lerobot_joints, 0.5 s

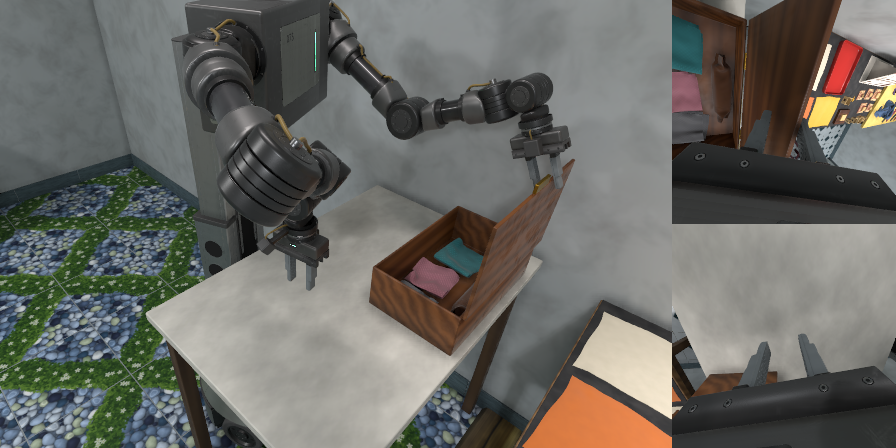R joints 86 50 -127 144 -66 -33 100, 272 -322 192, 0 0 -100, -97 23 0, 40. L joints 53 -16 -7 66 -15 -93 -82, 733 18 359, 44 -19 -88, 81 -35 47, 35. Torso joints 915. Base. Camera 563 -957 822, -27 78 -57, 94 35 4
{"right_j1.pos": 85.9, "right_j2.pos": 50.4, "right_j3.pos": -127.2, "right_j4.pos": 143.5, "right_j5.pos": -65.6, "right_j6.pos": -33.3, "right_j7.pos": 99.8, "right_grip.pos": 36, "left_j1.pos": 53.4, "left_j2.pos": -16.4, "left_j3.pos": -6.9, "left_j4.pos": 66.2, "left_j5.pos": -15.1, "left_j6.pos": -93.2, "left_j7.pos": -82.2, "left_grip.pos": 32, "t1.pos": 915.0, "forward.pos": 0.0, "left.pos": 0.0, "turn_left.pos": 0.0}

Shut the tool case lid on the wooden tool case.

{"right_j1.pos": 85.9, "right_j2.pos": 50.3, "right_j3.pos": -127.2, "right_j4.pos": 143.6, "right_j5.pos": -65.7, "right_j6.pos": -33.3, "right_j7.pos": 99.9, "right_grip.pos": 36, "left_j1.pos": 51.2, "left_j2.pos": -16.5, "left_j3.pos": -6.5, "left_j4.pos": 70.8, "left_j5.pos": -15.9, "left_j6.pos": -95.8, "left_j7.pos": -82.3, "left_grip.pos": 29, "t1.pos": 914.9, "forward.pos": -0.1, "left.pos": 0.0, "turn_left.pos": 0.0}
